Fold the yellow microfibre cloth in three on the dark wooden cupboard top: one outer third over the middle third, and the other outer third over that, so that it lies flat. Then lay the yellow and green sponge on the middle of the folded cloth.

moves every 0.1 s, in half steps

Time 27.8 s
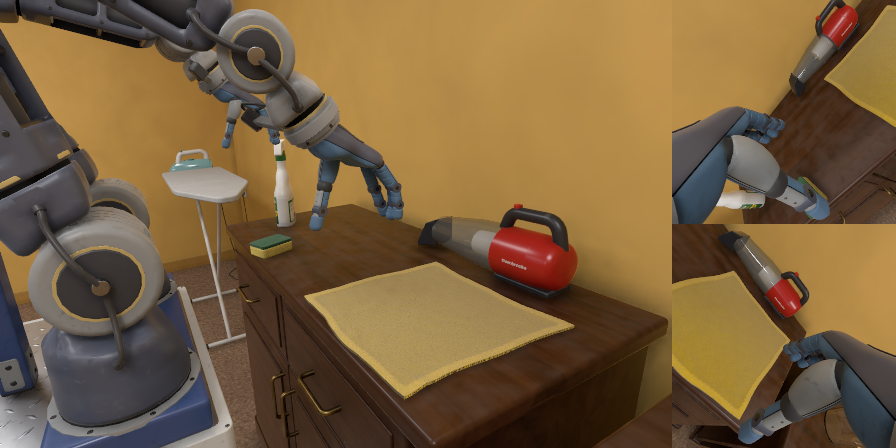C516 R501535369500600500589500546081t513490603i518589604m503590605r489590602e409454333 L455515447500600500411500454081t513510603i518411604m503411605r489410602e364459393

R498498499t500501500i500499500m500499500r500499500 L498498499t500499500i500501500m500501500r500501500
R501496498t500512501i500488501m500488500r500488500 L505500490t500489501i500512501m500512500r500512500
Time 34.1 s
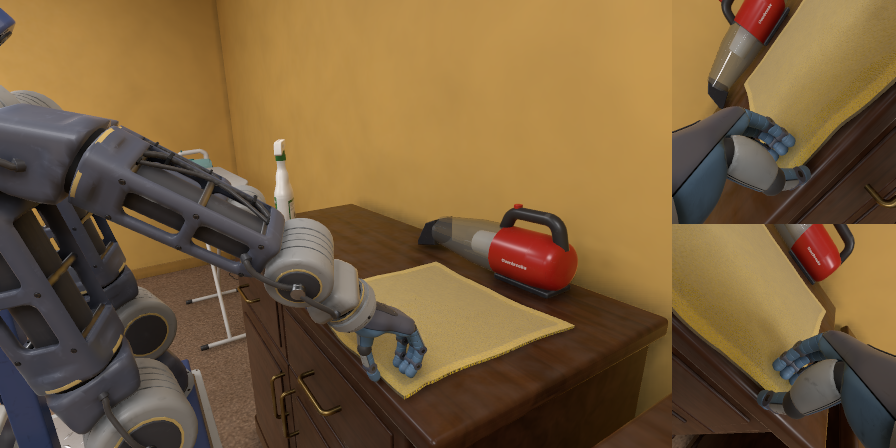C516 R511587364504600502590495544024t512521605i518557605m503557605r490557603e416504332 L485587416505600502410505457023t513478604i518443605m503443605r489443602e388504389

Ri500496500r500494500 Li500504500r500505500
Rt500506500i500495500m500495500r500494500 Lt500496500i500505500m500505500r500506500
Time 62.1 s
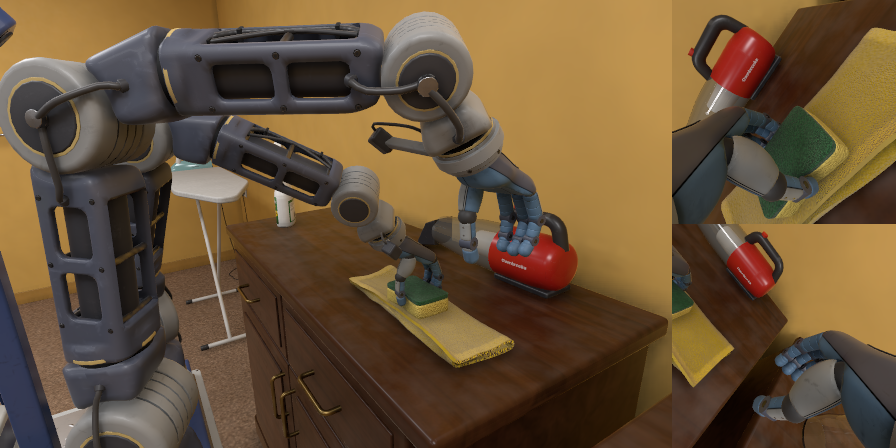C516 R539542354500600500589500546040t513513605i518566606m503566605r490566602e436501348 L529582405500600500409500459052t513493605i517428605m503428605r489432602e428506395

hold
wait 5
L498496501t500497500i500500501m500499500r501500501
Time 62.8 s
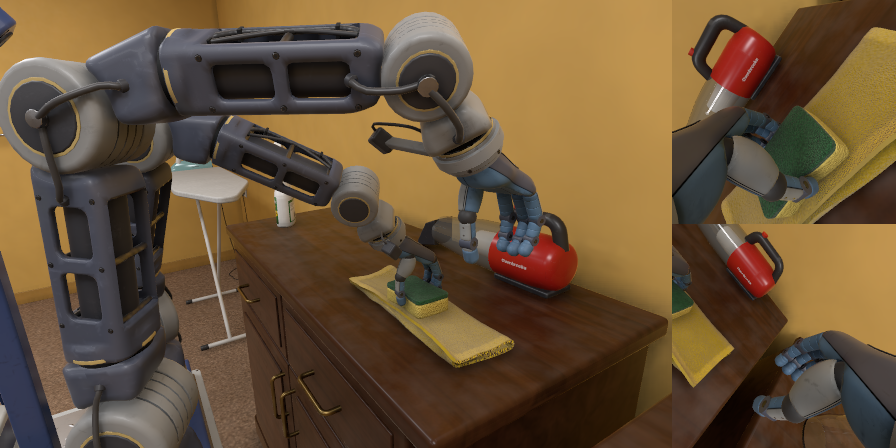C516 R539542354500600500589500546040t513513605i518566606m503566605r490566602e436501348 L529582405500600500409500459052t513493605i517428605m503428605r489432602e428506395

Lt499505501i500493501m500493500r500492501
L498494501t499514500i500488500m500486500r500484501
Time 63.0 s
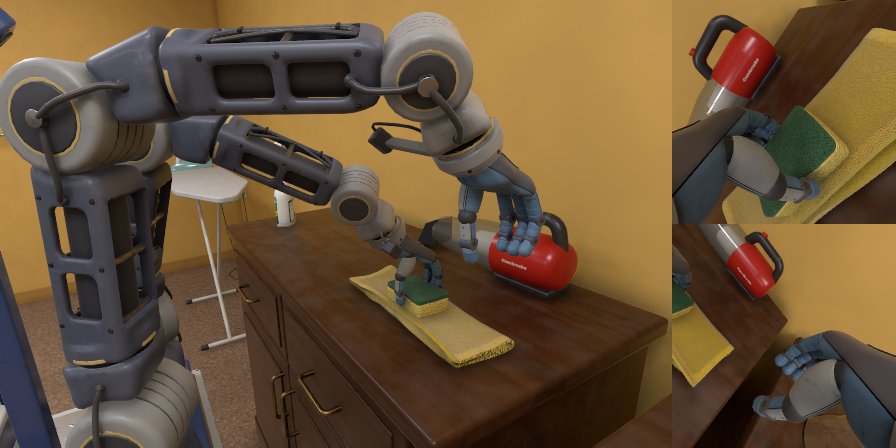C516 R539542354500600500589500546040t513513605i518566606m503566605r490566602e436501348 L529581406500600500409500459059t513496605i517424606m503424606r489427603e428506395

L498490501t499515499i500487499m500485500r500482499
L496476501t500513498i500490499r500486499
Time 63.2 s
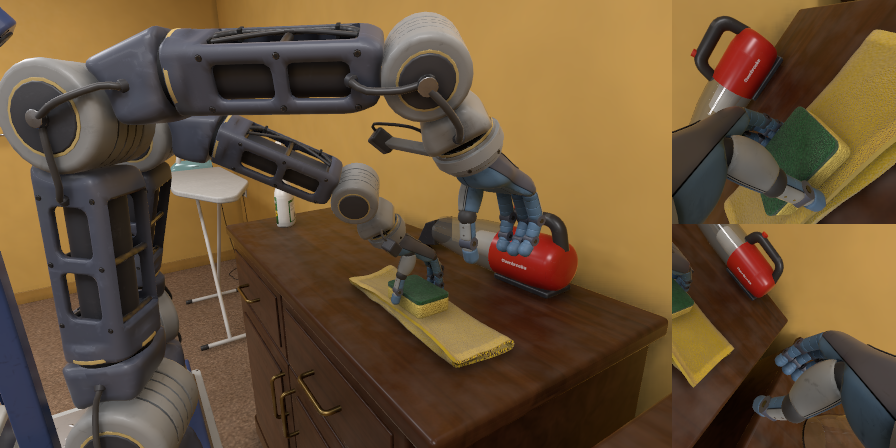C516 R539542354500600500589500546040t513513605i518566606m503566605r490566602e436501348 L529580406500600500409500459079t512506604i517415605m503414606r489415603e428506395

L496458501t500506499
L493434504r500498500
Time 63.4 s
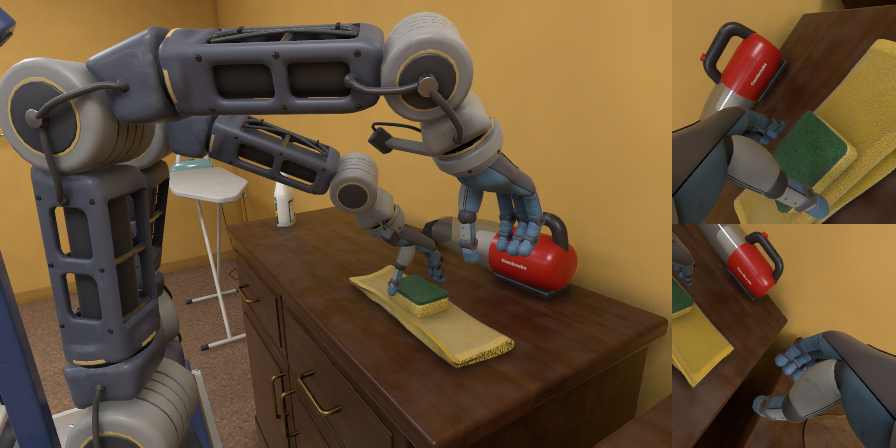C516 R539542354500600500589500546040t513513605i518566606m503566605r490566602e436501348 L529575406500600500409500459081t512510603i517413605m503412606r489411602e426505396

L488418508
L481412514
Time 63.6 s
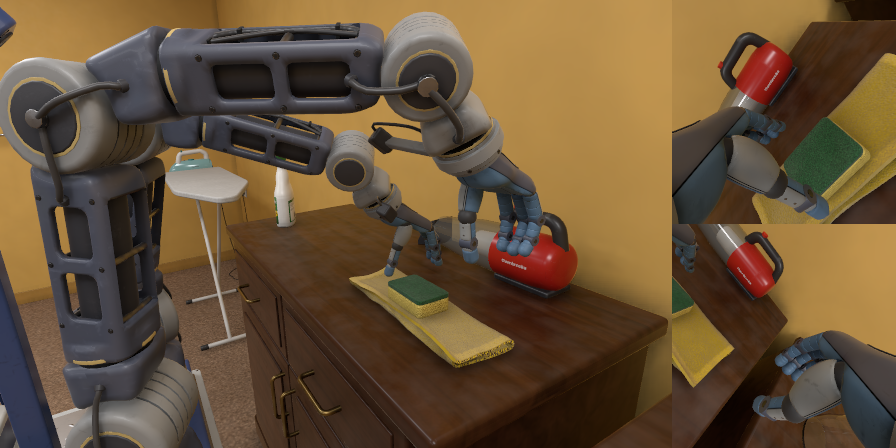C516 R539542354500600500589500546040t513513605i518566606m503566605r490566602e436501348 L527566407500600500409500459081t512510603i517414605m503411606r489411602e423504399

L475412520
L468416526
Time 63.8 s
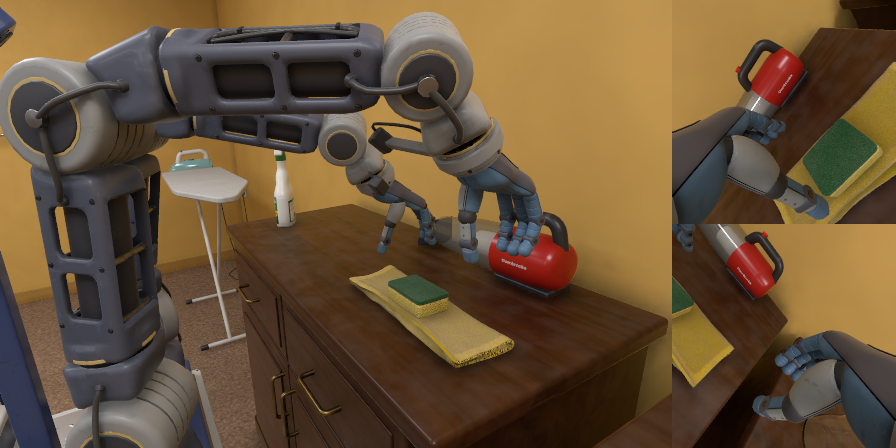C516 R539542354500600500589500546040t513513605i518566606m503566605r490566602e436501348 L525557410500600500409500459081t512510603i517414605m503411605r489411602e420503402

L463422530
L461432530
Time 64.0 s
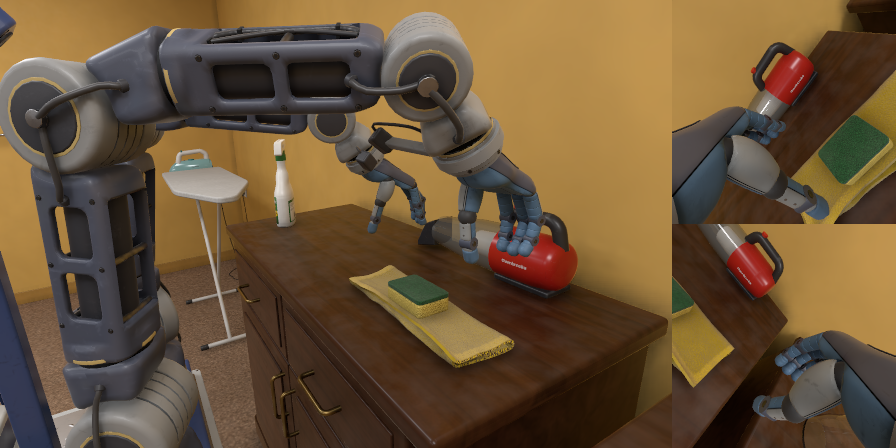C516 R539542354500600500589500546040t513513605i518566606m503566605r490566602e436501348 L521549413500600500409500459081t512510603i517414605m503411605r489411602e415502405

L461444530
L468458526
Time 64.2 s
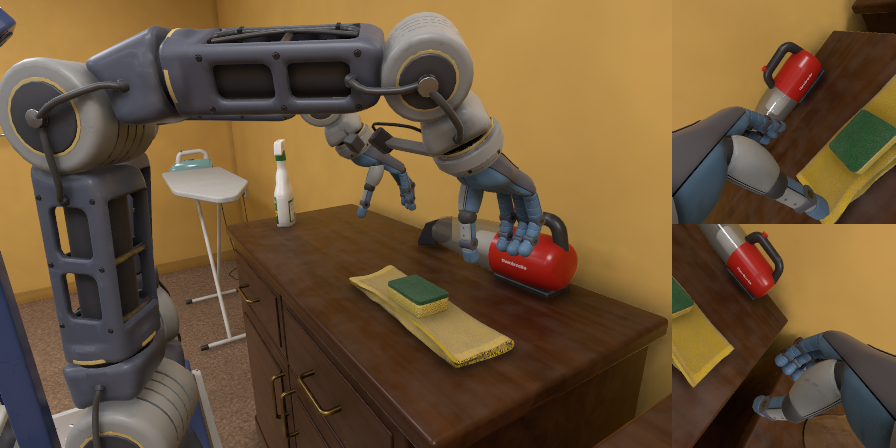C516 R539542354500600500589500546040t513513605i518566606m503566605r490566602e436501348 L518545415500600500409500459081t512510603i517414605m503411605r489411602e412501408

L475470520
L484484511
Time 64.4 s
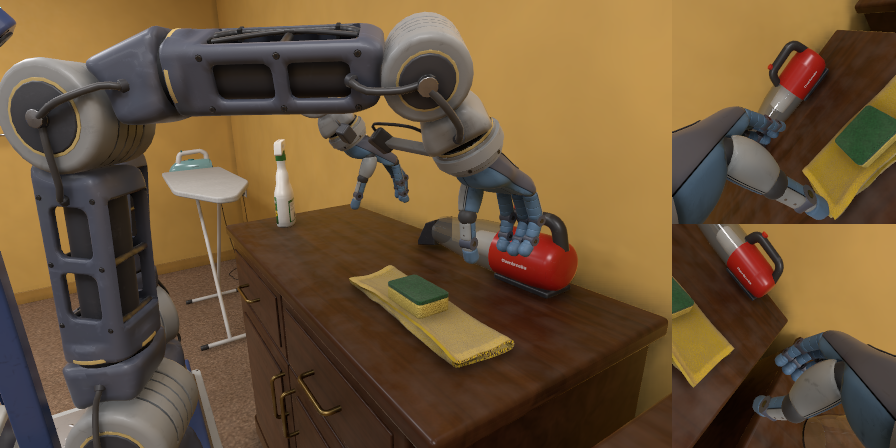C516 R539542354500600500589500546040t513513605i518566606m503566605r490566602e436501348 L515541418500600500409500459081t512510603i517414605m503411605r489411602e409501410

hold
L498498499
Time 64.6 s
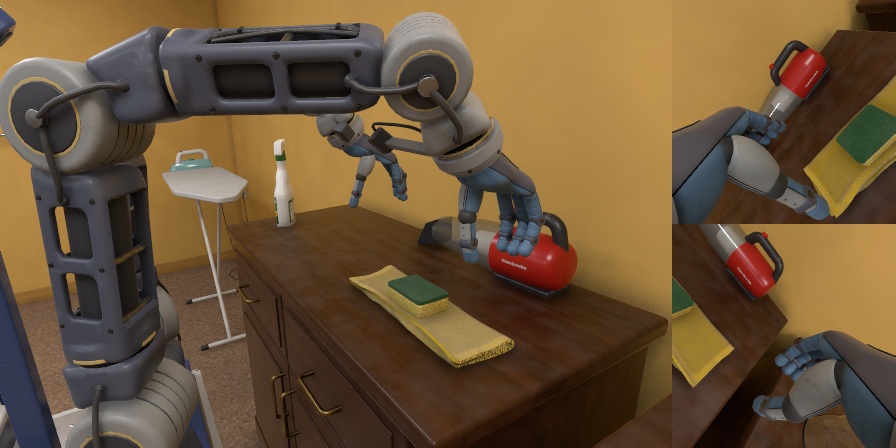C516 R539542354500600500589500546040t513513605i518566606m503566605r490566602e436501348 L515541418500600500409500459081t512510603i517414605m503411605r489411602e409501410

hold
hold
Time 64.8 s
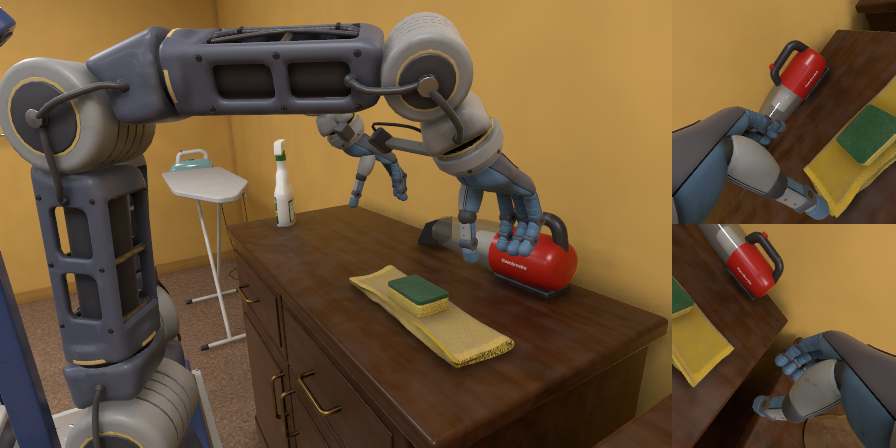C516 R539542354500600500589500546040t513513605i518566606m503566605r490566602e436501348 L515541418500600500409500459081t512510603i517414605m503411605r489411602e409501410

hold
hold
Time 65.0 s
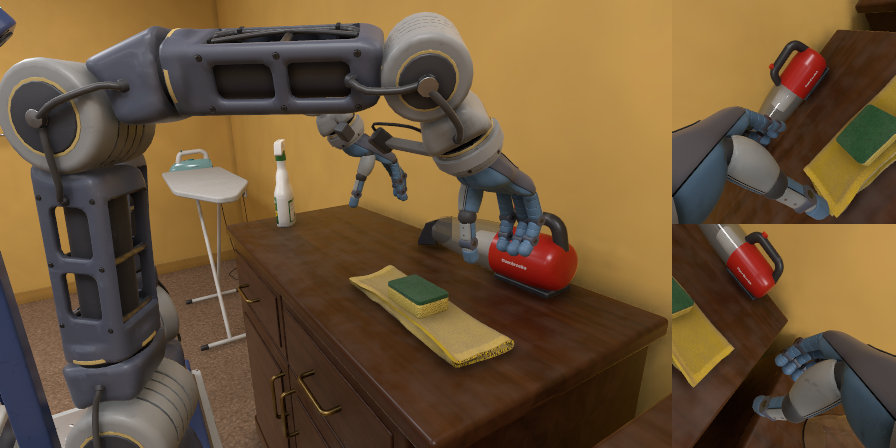C516 R539542354500600500589500546040t513513605i518566606m503566605r490566602e436501348 L515541418500600500409500459081t512510603i517414605m503411605r489411602e409501410

hold
hold
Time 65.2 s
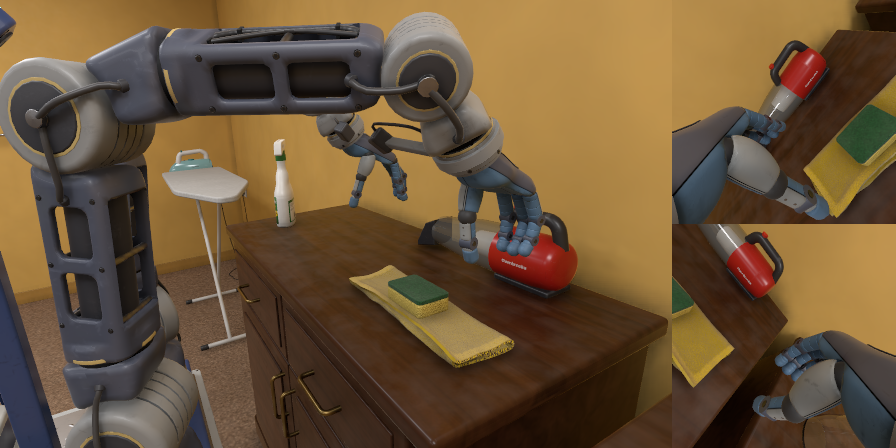C516 R539542354500600500589500546040t513513605i518566606m503566605r490566602e436501348 L515541418500600500409500459081t512510603i517414605m503411605r489411602e409501410

done
